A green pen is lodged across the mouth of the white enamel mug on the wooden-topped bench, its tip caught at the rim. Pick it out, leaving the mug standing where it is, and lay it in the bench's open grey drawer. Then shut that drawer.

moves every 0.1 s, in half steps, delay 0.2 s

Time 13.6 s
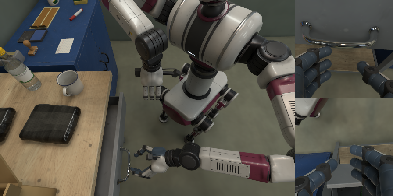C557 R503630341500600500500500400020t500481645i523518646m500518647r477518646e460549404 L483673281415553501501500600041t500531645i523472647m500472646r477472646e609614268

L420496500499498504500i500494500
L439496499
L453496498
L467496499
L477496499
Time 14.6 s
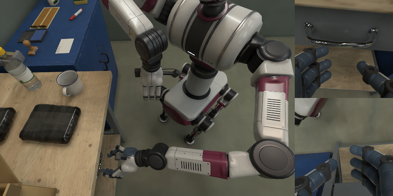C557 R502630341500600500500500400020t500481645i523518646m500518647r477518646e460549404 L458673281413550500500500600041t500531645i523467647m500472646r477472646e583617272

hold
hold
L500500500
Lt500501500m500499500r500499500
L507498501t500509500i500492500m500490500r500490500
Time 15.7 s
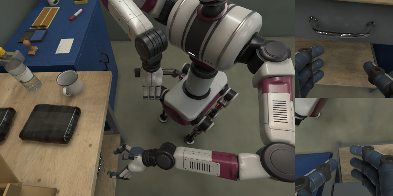C557 R502630341500600500500500400020t500481645i523518646m500518647r477518646e460549404 L466672281413550499499500600067t500543645i523459647m500458646r477458646e592618270

L551492501
L527498502
L510500500
hold
hold
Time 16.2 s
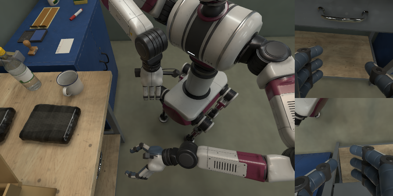C557 R502630341500600500500500400020t500481645i523518646m500518647r477518646e460549404 L482669281413550499499500600070t500544645i523458647m500457646r477457646e608616269

hold
hold
hold
hold
hold
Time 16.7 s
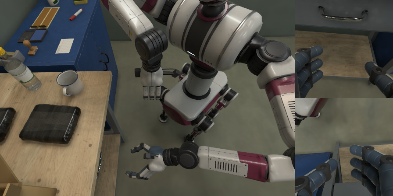C557 R502630341500600500500500400020t500481645i523518646m500518647r477518646e460549404 L483669281413550500500500600070t500544645i523458647m500457646r477457646e608616269

hold
hold
hold
hold
hold
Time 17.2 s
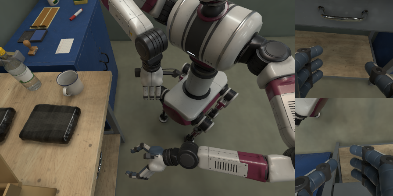C557 R502630341500600500500500400020t500481645i523518646m500518647r477518646e460549404 L483669281413550500500500600070t500544645i523458647m500457646r477457646e608616269

done
